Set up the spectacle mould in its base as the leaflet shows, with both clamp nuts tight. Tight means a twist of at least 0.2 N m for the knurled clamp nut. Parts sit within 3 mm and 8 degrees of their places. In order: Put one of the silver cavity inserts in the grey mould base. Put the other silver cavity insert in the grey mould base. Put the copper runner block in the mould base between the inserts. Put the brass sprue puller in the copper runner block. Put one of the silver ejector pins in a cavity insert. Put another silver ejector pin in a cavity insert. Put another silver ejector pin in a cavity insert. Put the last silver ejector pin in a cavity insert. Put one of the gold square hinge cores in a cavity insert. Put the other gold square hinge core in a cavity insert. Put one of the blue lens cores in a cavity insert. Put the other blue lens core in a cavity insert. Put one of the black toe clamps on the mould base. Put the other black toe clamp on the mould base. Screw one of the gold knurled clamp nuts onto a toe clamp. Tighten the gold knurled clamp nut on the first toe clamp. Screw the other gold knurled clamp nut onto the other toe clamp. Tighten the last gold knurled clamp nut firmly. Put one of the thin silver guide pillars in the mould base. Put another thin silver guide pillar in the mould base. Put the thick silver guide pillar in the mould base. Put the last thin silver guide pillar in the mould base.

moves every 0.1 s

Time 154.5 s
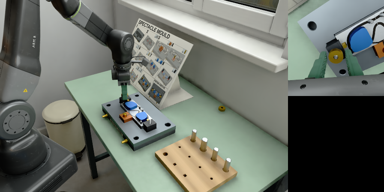C534 R483640459500600500512500401035e434510425

R500500499500444500500
R499500499500443500500
R499499500500443500500
R499499500500443500500
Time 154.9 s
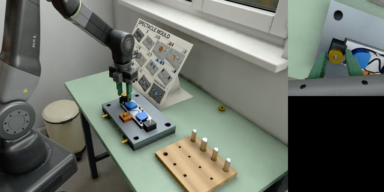C534 R483640458500600500587500451035e434510424

R500499499500443499500
R500500499500443499500
R499499499500443500500
R499499500500443500500
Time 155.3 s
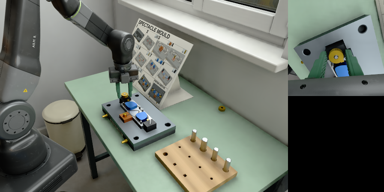C534 R483640458500600501594500533035e434510424

R500499500500444500500
R500500500500444500500
R499500499500443499500
R499499499500443499500
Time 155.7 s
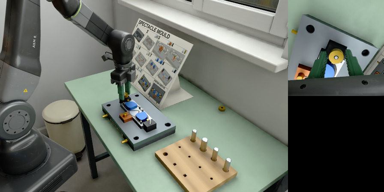C534 R483640458500600500539500592035e434510424

R499499499500443500500
R500500500500445500500
R500500500500454500500
R499499500500465500465
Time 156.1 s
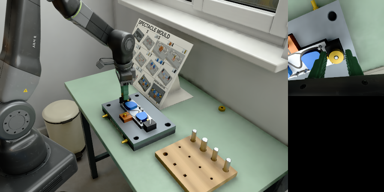C534 R483640458500600500467500594035e434510425

R499499499500480500500
hold
hold
hold
hold
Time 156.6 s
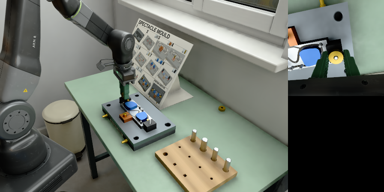C534 R483640459500600500457500590027e434510425

R500499499500502500500
R500499499500513500500
R500499499500526500500
R500499499500541500500
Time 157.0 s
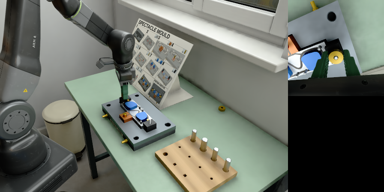C534 R483640459499600500481500598027e434510425

R500500499500552500500
R500500499500556500500
R500500499500557500500
R500500499500558500500
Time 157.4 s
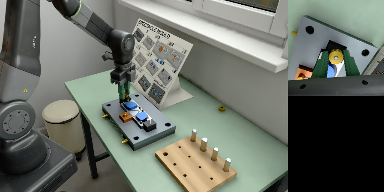C534 R483640459500600500550500587027e434510425

R500500499500558500500
R500500498500557500500
R500500498500557500500
R499500498500557500500
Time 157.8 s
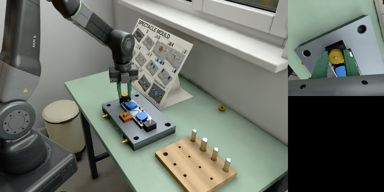C534 R483640459500600501598500521027e434510424

R499500498500558500500
R499500498500558500500
R499500498500557500500
R499500498500557500500
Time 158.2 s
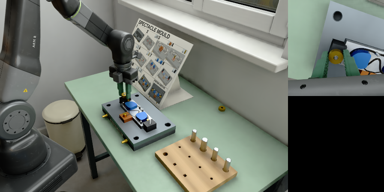C534 R483640459501600501574500433027e434510424

R499500498500558500500
R499500498500558500500
R499500499500557500500
R499500499500557500500
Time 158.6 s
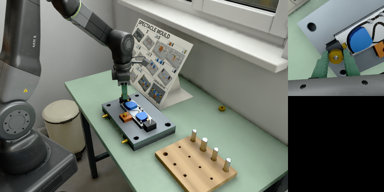C534 R483640459501600500500500400027e434510425

R499500499500557500500
R499500499500557500500
R499500499500557500500
R499500499500557500500
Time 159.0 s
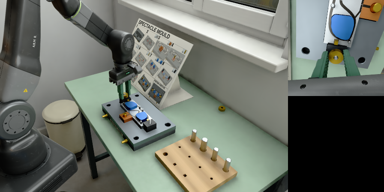C534 R483640458500600499425500434027e434510425

R499500499501557500500
R499500499501557500500
R499500499500555500500
R499499499500546500500
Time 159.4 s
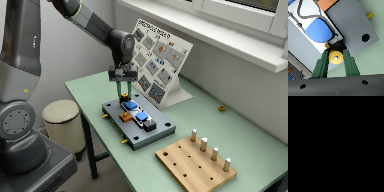C534 R483640458500600500400500509027e434510425

R499499499500535500500
R499499499500519500500
R499499499500507500500
hold
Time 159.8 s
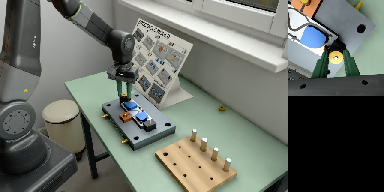C534 R483640458500600500405500533027e434510425

hold
R500499499500500500515
R500499499500500500508
hold
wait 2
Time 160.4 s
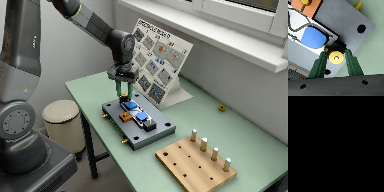C534 R483640458500600500406500533035e434510425

R499500500
R499500500500497500500
R499500500500487500500
R500499500500474500500
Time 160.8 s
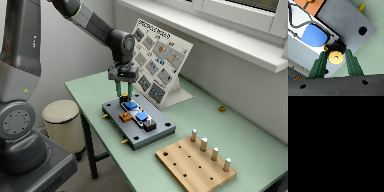C534 R483640458500600500402500520035e434510425

R499499499500459500500
R499499499500449500500
R499499500500444500500
R500500500500443500500
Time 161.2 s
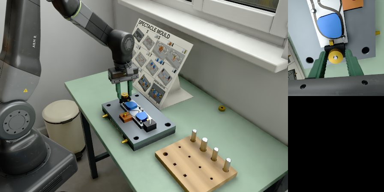C534 R483640459500600499415500448035e434510425

R500500499500443500500
R500500499500444500500
R499499499500444500500
R499499499500443500500
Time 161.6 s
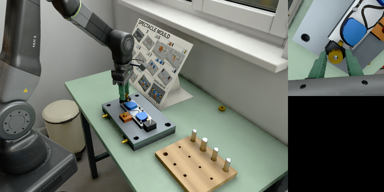C534 R483640458500600500481500402035e434510425

R499499500500443500500
R500499500500443500500
R500500500500443500500
R500500499500443500500
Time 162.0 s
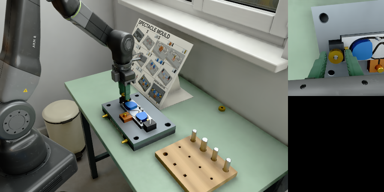C534 R483640459500600500561500421035e434510425

R499499499500443500500
R499499499500443500500
R499499500500443500500
R500500500500444500500
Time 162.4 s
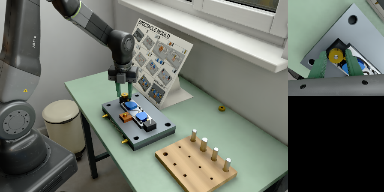C534 R483640459500600500600500493035e434510425

R500500499500444499500
R499500499500443499500
R499499500500443500500
R499499500500443500500
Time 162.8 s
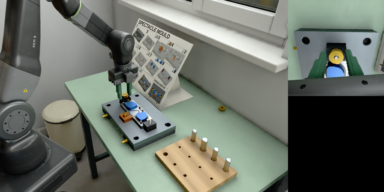C534 R483640458500600500579500561035e434510425

R500499499500443500500
R499499499500443500500
R499500500500443500500
R499500500500445500500
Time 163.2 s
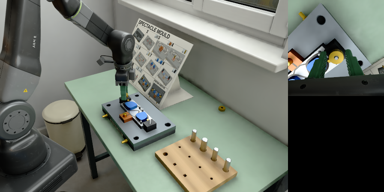C534 R483640458499600500507500600035e434510425

R500499499500454500500
R500499499500465500464
R500499500500481499500
hold
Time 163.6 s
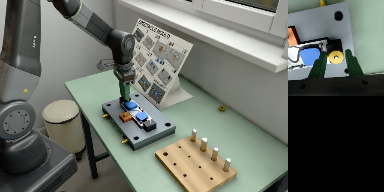C534 R483640459500600500456500590035e434510425

R499500499500499500500
hold
hold
R499500499500503500500
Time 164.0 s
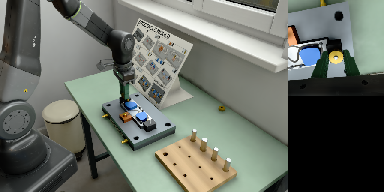C534 R483640459500600500456500590028e434510425

R499500499500513500500
R499500499501526500500
R499500499501541500500
R499500499500551500500
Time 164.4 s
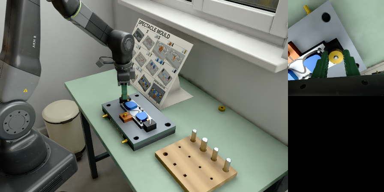C534 R483640459500600500500500600028e434510425

R499500499500556501500
R499500499500557500500
R499500499500557500500
R499500499500557500500
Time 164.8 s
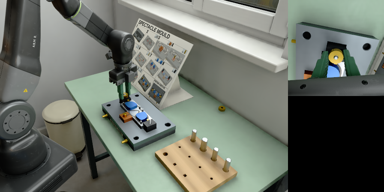C534 R483640459500600500574500567028e434510425

R499500499501557500500
R499500499501557500500
R499500499500557500500
R499500499500557500500
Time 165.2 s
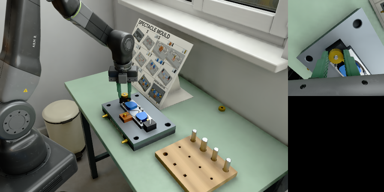C534 R483640459500600500600500499028e434510425

R499500499500557500500
R499500499500557500500
R499500499500556500500
R499500499500556500500
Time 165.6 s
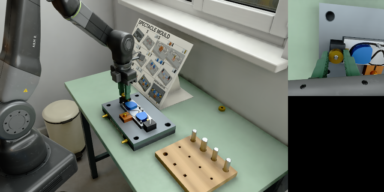C534 R483640459500600500559500419028e434510425

R499500499500557500500
R499500499500557500500
R499500499500557500500
R499500499500557500500
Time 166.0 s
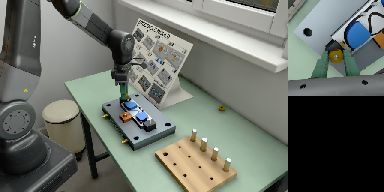C534 R483640459500600500479500402028e434510425

R499500499500557500500
R499500499500557500500
R499500499500557500500
R499500499500557500500
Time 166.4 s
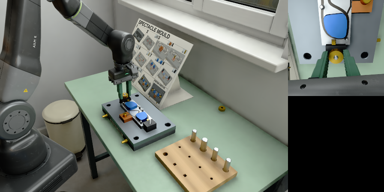C534 R483640459500600499413500451028e434510425

R499500499500557500500
R499500499500555500500
R499500499500547500500
R499500499500535500500
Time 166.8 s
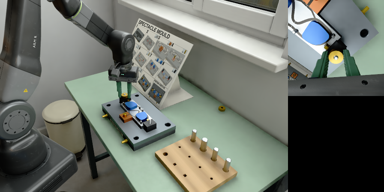C534 R483640459499600500402500522028e434510425

R499500499500519500500
R499500499500507500500
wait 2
R499500499500499500514
R499500499500499500508
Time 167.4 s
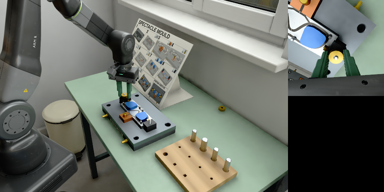C534 R483640459499600500406500533028e434510425

hold
hold
R500499499500498499500
R500499500500487499500
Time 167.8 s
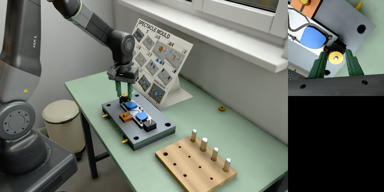C534 R483640458500600500405500532036e434510425

R499499500500473500500
R500499500500459500500
R500499499500449500500
R500500499500444500500
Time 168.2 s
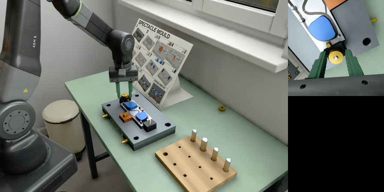C534 R483640458500600500403500477036e434510425

R499500499500442500500
R499499500500442500500
R499499500500442500500
R500499500500443500500
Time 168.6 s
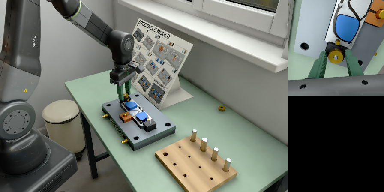C534 R483640458500600500453500411036e434510425

R500500499500443500500
R499500499500443500500
R499500499500442500500
R500499500500442500500
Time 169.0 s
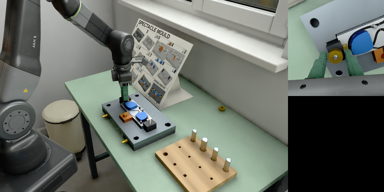C534 R483640458500600500535500407036e434510425

R500499500500443500500
R499499500500443500500
R499499499500442499500
R499499499500442499500
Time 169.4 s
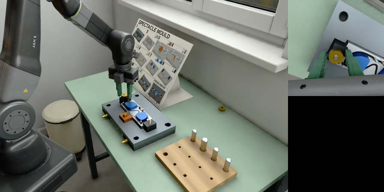C534 R483640459500600500589500455036e434510425

R499500499500443500500
R500500500500443500500
R500500500500442500500
R499499499500442500500
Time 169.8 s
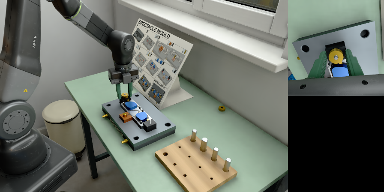C534 R483640458500600501588500547036e434510425

R499499499500445499500
R500499499500453499500
R500500500500465500464
R500500500500481500500
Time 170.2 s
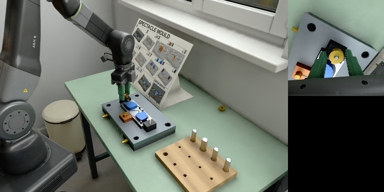C534 R483640458500600500538500592036e434510425

R499499500500493500500
R499499499
hold
hold
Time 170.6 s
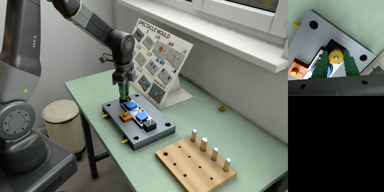C534 R483640459500600500532500595027e434510425

R499500499500502500500
R499500499500513500500
R499500499500526500500
R499500499500540500500
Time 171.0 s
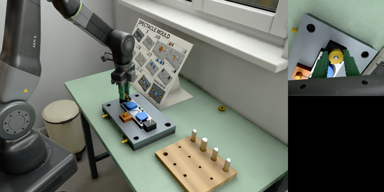C534 R483640459500600500544500590027e434510425

R499500499500550500500
R499500499500554500500
R499500499500555500500
R499500499500555500500
